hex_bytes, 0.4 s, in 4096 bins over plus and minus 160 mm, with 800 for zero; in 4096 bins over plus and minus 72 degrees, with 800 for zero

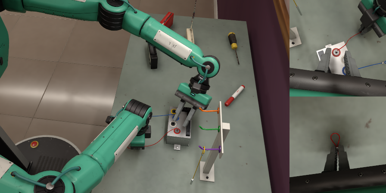R -23 908 473, -1 100 0, -1 0 100, 5. L 129 811 518, -39 76 -51, -80 -1 61, 29. Camera 924, 0 79 61, 100 0 0

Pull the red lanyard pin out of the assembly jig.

7B28107B27FE7FD92AFFF800800800800800800BB9
